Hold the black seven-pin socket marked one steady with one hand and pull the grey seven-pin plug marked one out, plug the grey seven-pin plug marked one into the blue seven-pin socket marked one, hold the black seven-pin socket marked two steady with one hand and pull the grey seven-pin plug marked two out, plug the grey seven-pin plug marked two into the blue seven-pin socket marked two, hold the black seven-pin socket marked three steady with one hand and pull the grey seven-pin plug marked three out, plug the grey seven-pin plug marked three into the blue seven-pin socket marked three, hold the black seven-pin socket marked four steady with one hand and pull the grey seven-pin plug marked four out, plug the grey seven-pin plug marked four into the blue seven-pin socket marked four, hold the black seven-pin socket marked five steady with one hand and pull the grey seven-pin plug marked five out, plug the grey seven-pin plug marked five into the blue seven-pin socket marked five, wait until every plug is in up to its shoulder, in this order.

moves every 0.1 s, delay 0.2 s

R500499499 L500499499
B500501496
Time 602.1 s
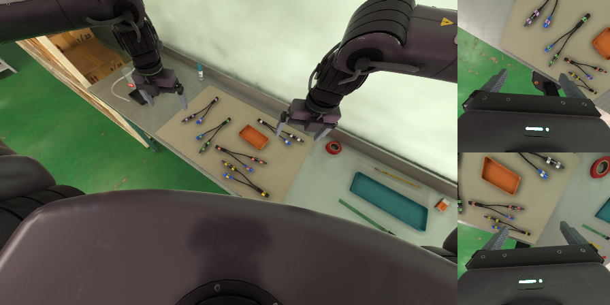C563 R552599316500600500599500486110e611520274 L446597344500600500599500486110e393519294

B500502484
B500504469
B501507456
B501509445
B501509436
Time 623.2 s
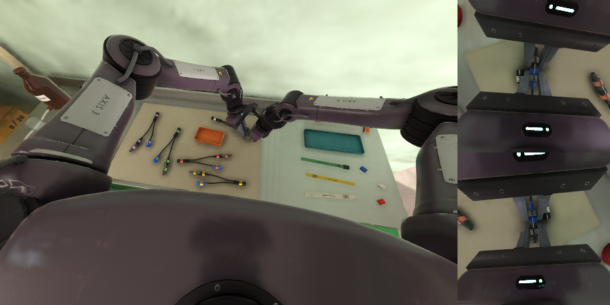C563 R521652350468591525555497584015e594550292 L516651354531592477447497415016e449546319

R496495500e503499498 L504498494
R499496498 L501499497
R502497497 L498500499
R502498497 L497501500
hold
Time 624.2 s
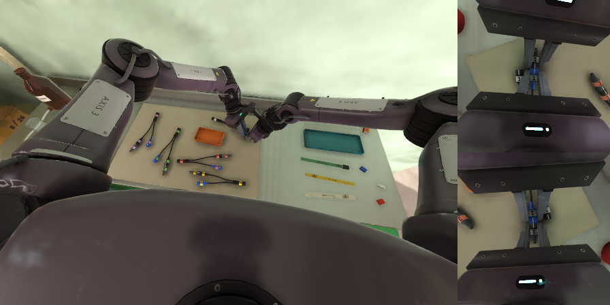C563 R521652350468591526554496584015e595550292 L516651353537589473446497416016e447548319

R501500498500500499500
R500499499
hold
R499497499 L499498499
R499491499 L499491499
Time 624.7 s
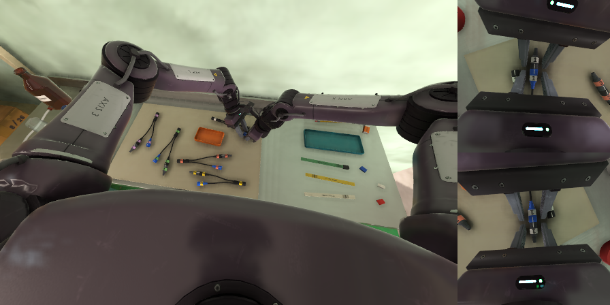C563 R521652350472593524555494584032e592549294 L516652353538589473446497416032e446549319

R498483497 L498483497
R493477490500497501500 L492478490501497500500
R487476481500494502500e505488498 L484477481501494500500
R480485473500492503500e504492499 L476484472500492499500
R475495467500490503500e501499500 L472494466500491499500
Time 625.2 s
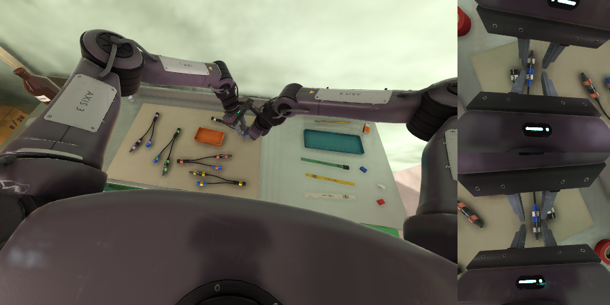C563 R519644348470592524552495585032e593546293 L514645351538589475449498414032e441544319

R474500465500489503500e500504501 L470499464501490500500
R475500467500489504500e499504501 L471500465501489500500
R477500468499489504500 L473500466500490500500
R478499470499490503500 L475499468500491500500
R484499477499493502500 L481499476500493500500e476500486
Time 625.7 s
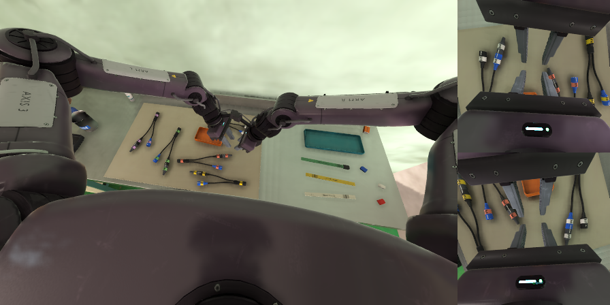C563 R507642330461590517535498594032e596544292 L499642333543589485467500406032e414540313

R489499485500495502500 L488500484500496500500e487497492
R495500492 L495500491e495498497
Le500501500
hold
L500500499
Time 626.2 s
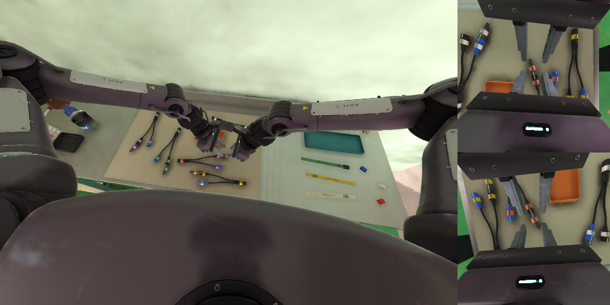C563 R500642321456589512525499597032e594546293 L492642324544589489475500403032e402540306

hold
hold
R501499499
L501500500
hold
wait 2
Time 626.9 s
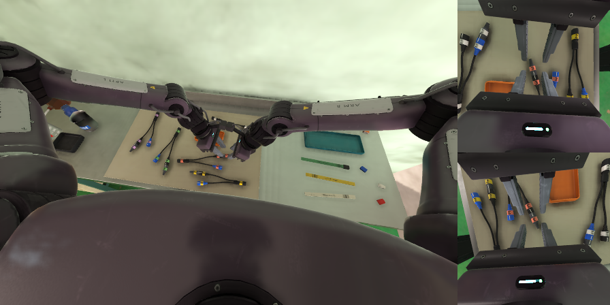C563 R500642321456589512525500597032e594546293 L492642324544589489475500403032e401540306

B496503503
B486509510
R499499498 B474518520
B464525527
B460527529
B464524527
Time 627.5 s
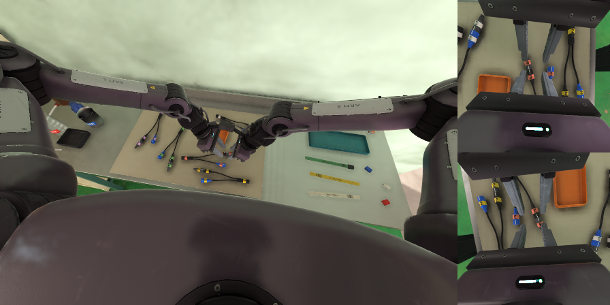C563 R499642320456589511525500597032e592545291 L491642323544589488475499403032e399540304

B474518520
B488508509
R507502504499500501500
hold
hold
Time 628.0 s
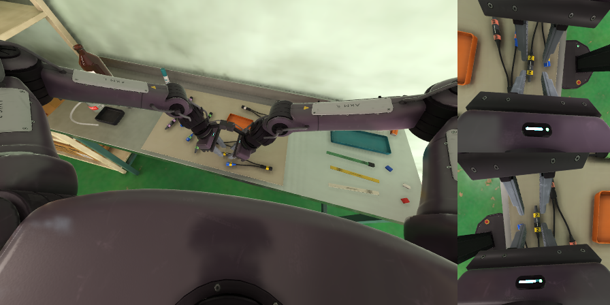C562 R502642323457589512525499597032e597546295 L493642325545589489475501403032e405541309

hold
hold
hold
hold
hold
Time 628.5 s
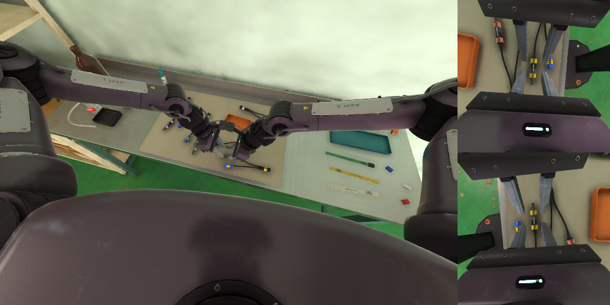C563 R500642321456589512525500597032e595546293 L492642324544589489475500403032e402540306

hold
R499506500 L503506499
R497513501 L504513499
R498518500 L504518499
R500519501 L502519499
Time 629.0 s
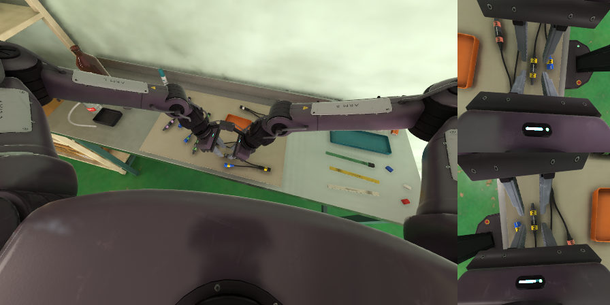C563 R500643322456589512525500597032e594546293 L492643324544589489475500403032e402541307

R500515500 L501515499
R500508499 L501508499
R501503498 L500503498
hold
hold
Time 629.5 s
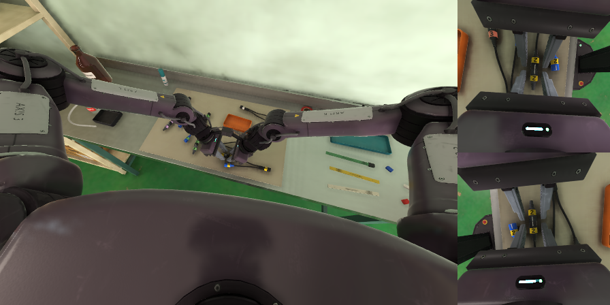C563 R499652322456589511525500597032e592552294 L493652324544589488475500403032e405546308

R500500500500500500468 L501500500500500500468
hold
L500499499
hold
hold
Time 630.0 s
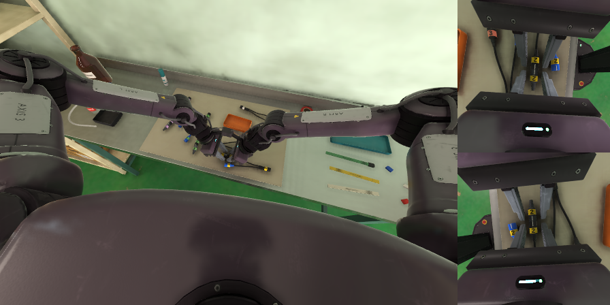C563 R499652323456589511525500597026e592552294 L493652324544589488475500403032e405546309

hold
R501499499
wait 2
R502499499 L497499500
L494499500
R504500498 L491500501
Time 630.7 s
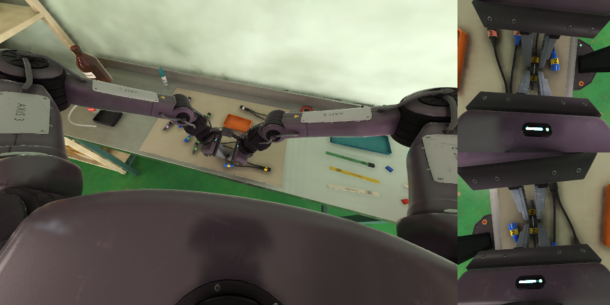C563 R499652322456589511525500597016e592552294 L493652324544589488475500403015e405546309

L490501502
R507501498 L489501502
R509501497 L488502502
L488502502
R511502497 L487502503
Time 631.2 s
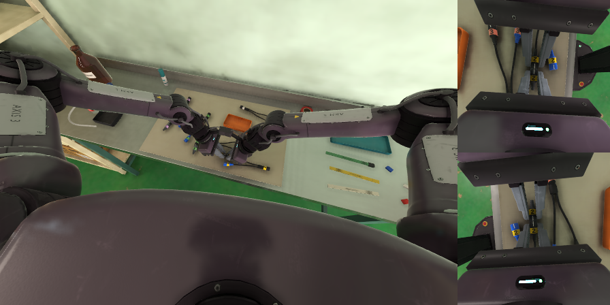C563 R498651323454588512525500597016e592552294 L492651324546588488474500403015e403546307

R512502497 L487502503
L486502503
L486502503
R506499498 L494499501
L498499500
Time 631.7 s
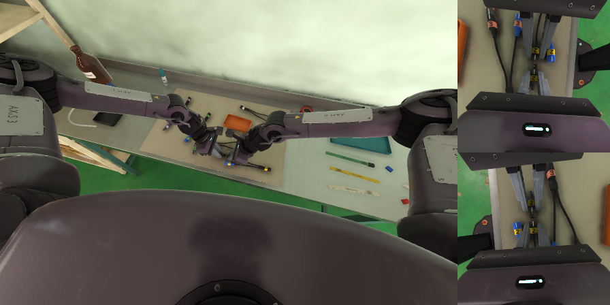C563 R500652322456589512525500597016e592552294 L488652325545589488475500403015e402546306

L499499500
R500499499
hold
hold
hold
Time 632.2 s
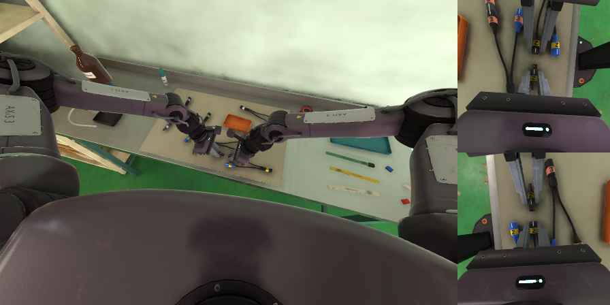C563 R501652322456589511525500597016e593552293 L487652326544589488475500403015e401545306

hold
R501499499500500500516
hold
hold
hold
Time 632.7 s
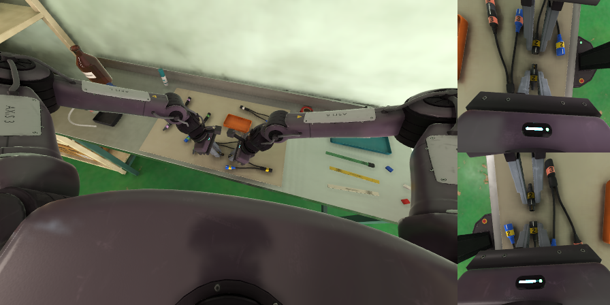C563 R501652322456589511525500597016e593552293 L487652326544589488475500403015e401545306

hold
hold
R500499499 L500499499
R500494499 L500496499e502496501
R500487498 L500492498e501493501
R499483492500497500500 L499489491500497501500
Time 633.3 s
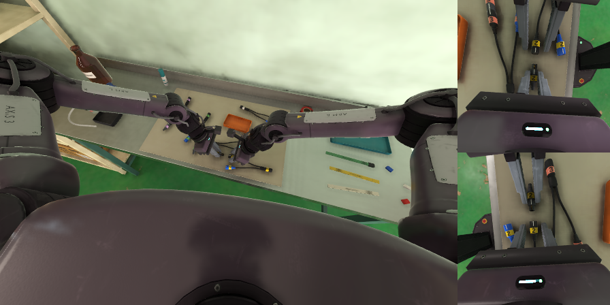C563 R501652322456589511525500597032e593552293 L487652326544589488475500403015e401545306

R496482485500493500500e502488500 L497488482500493500500
R494487480500491500500e499489501 L496491475500491500500e479508484
R493494478500490500500 L495496473500491500500
R494498482500492500500 L495499478500492500500
R497499488500495500500 L497500485500494500500
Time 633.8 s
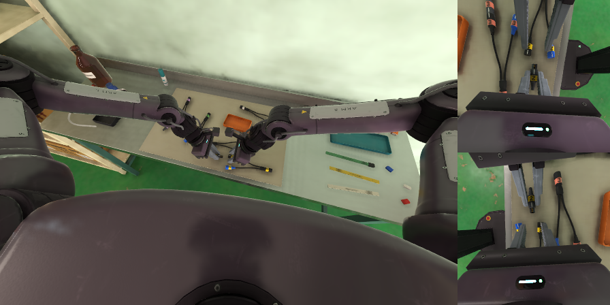C563 R499644317455589508517500599032e594546293 L486647319545589493484500401015e395544301

R499499494 L500500492
R500499497500499500500
hold
L500499499
R501500499
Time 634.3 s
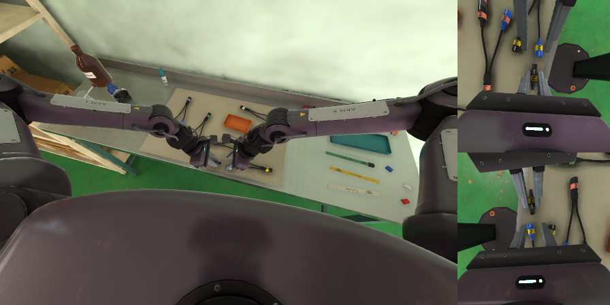C563 R497644311455589504508500600032e593546294 L484647312545589496492500400015e391546297

R502504498500497501500 L503501497501497500500
R503509497500494501500 L506503495501494500500
R503514498500495500500 L506505495500495500500
R502516499 L505507497500497499500
R501513499500499500500 L503507498
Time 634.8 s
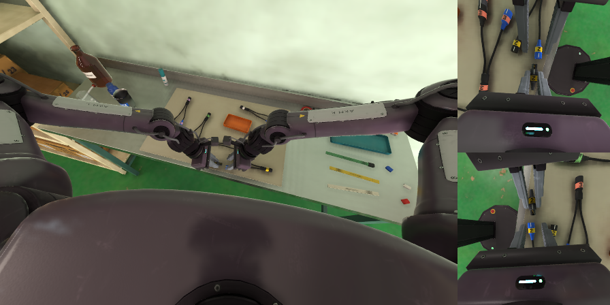C563 R498646311454589501502500600032e594547294 L486648311545589499498500400015e391547297

R500509499 L501504499
R500504499
L500500499
hold
R501499499500500500468
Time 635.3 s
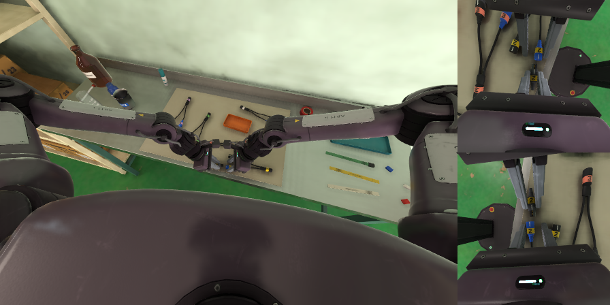C563 R498652311454589500501500600032e592551294 L487651311546589500499500400015e392549298

hold
hold
hold
hold
hold
hold
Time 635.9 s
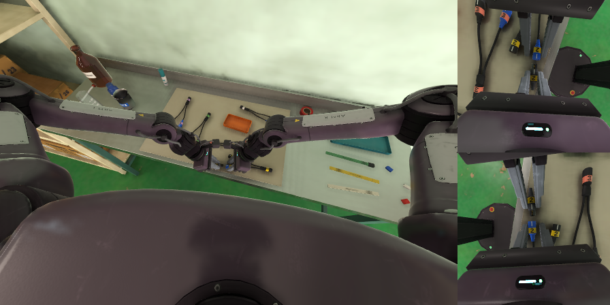C563 R498652311455589500501500600017e592551294 L487651311546589500499500400015e392549298

hold
hold
hold
hold
hold
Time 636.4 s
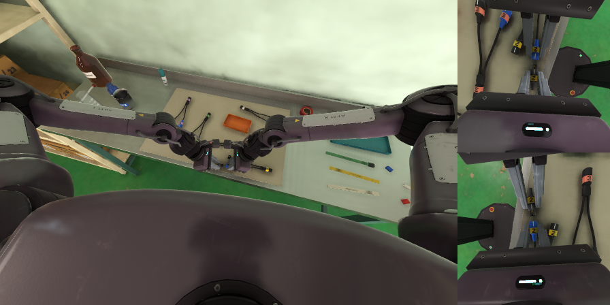C563 R498652311455589500501500600016e592551294 L487651311546589500499500400015e392549298

hold
L502500499500500501500
R500498499 L503500499
R501497499501500499500 L504500499
R501497499501500498500 L506500499
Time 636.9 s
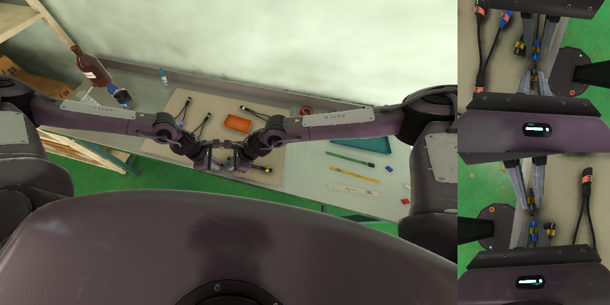C563 R498652311455589500501500600016e592551294 L487651311546589500499500400015e392549298

L506500499
L506500499
L506499499
L506499499
L505499499
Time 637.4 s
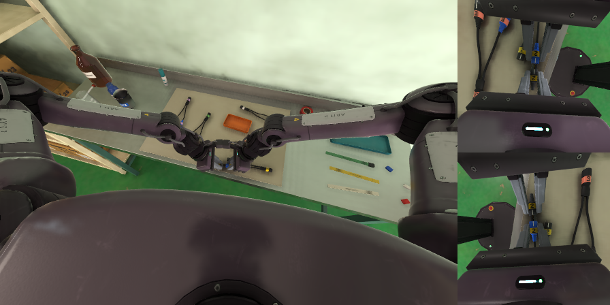C563 R498651311456590501501499600016e592550295 L489651311546589500499500400015e395550300

hold
hold
hold
R496499499e495497503 L506499499
R493499499e493498504 L510499499
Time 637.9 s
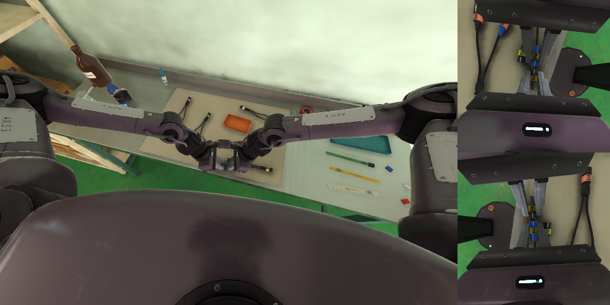C563 R499651311457590501501499600016e592550294 L491651311545589500499500400015e396550302

R489498499 L512498499500500499500
R486497499 L514497499
R484496499 L516497499
R482496499 L517497499
L516496499
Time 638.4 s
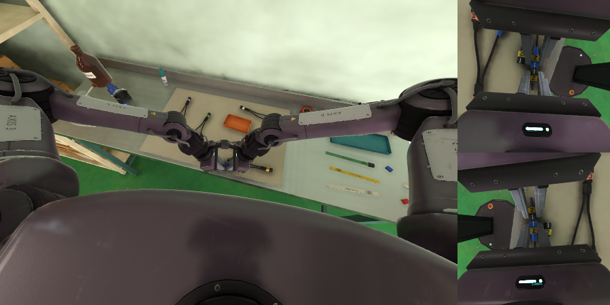C563 R499652311459591501501500600016e589549296 L491652311542591500500500400015e398550303

R485496499 L514495499
R490496499 L509495499
R495496498 L504496499
R499498498 L500497498
R501499498 L497498498
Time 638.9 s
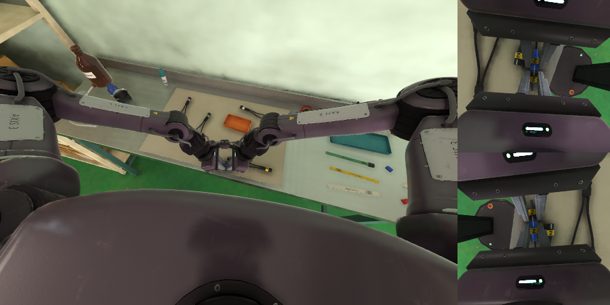C563 R498652311459591501501500600016e589549296 L492652311542591500500500400015e398551304

R503500499 L497499499
hold
hold
hold
hold
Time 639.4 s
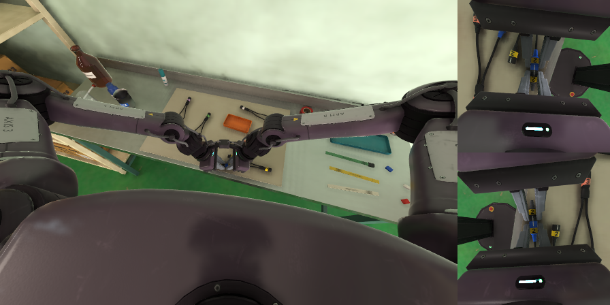C563 R498651311456590501501499600016e591549295 L492651311546589500499500400015e396551302

hold
hold
hold
hold
R503503499499500501500 L500501499500500504500
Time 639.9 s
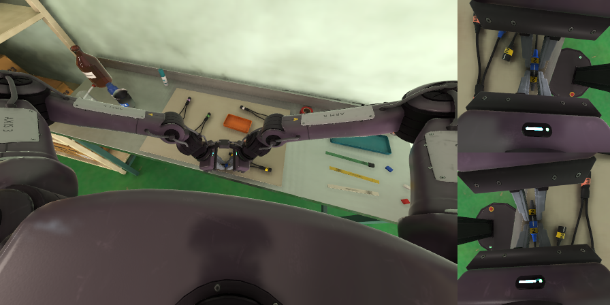C563 R498651311456590501501499600016e591549295 L492651311546589500499500400015e396551302

R503504499499501502516 L502503499500500507517e517495514
L502502500500500505500
hold
R500500498500500500500
hold
